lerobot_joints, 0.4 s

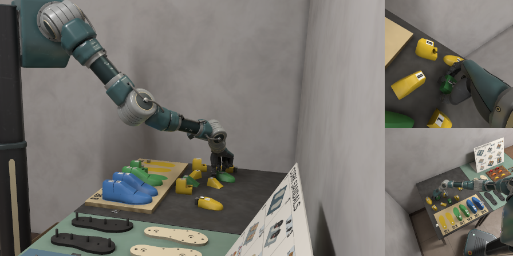R joints 32 25 -27 48 63 -45 -48, 622 -238 15, -1 0 -100, 83 56 0, 55, tips 15 11 125, 24 81 125, 6 82 125, -10 40 66, -22 39 59. Torso joints 813. Base. Camera -245 -1389 511, 53 82 -21, 85 -53 4
{"j1.pos": 32.0, "j2.pos": 25.1, "j3.pos": -26.8, "j4.pos": 48.2, "j5.pos": 63.2, "j6.pos": -45.0, "j7.pos": -47.6, "grip.pos": 58, "thumb_x.pos": 15.0, "thumb_y.pos": 11.0, "thumb_z.pos": 124.5, "index_x.pos": 23.8, "index_y.pos": 81.0, "index_z.pos": 125.0, "middle_x.pos": 6.2, "middle_y.pos": 81.8, "middle_z.pos": 125.1, "ring_x.pos": -10.3, "ring_y.pos": 40.1, "ring_z.pos": 65.9, "little_x.pos": -21.7, "little_y.pos": 39.5, "little_z.pos": 59.0, "t1.pos": 813.1, "forward.pos": 0.0, "left.pos": 0.0, "turn_left.pos": 0.0}

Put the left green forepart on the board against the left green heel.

{"j1.pos": 31.9, "j2.pos": 25.1, "j3.pos": -26.8, "j4.pos": 48.2, "j5.pos": 63.2, "j6.pos": -45.0, "j7.pos": -47.6, "grip.pos": 45, "thumb_x.pos": 15.0, "thumb_y.pos": 16.0, "thumb_z.pos": 124.5, "index_x.pos": 23.8, "index_y.pos": 73.3, "index_z.pos": 125.1, "middle_x.pos": 6.2, "middle_y.pos": 74.6, "middle_z.pos": 125.2, "ring_x.pos": -10.3, "ring_y.pos": 40.1, "ring_z.pos": 66.0, "little_x.pos": -21.0, "little_y.pos": 39.6, "little_z.pos": 58.5, "t1.pos": 813.1, "forward.pos": 0.1, "left.pos": 0.1, "turn_left.pos": 0.0}
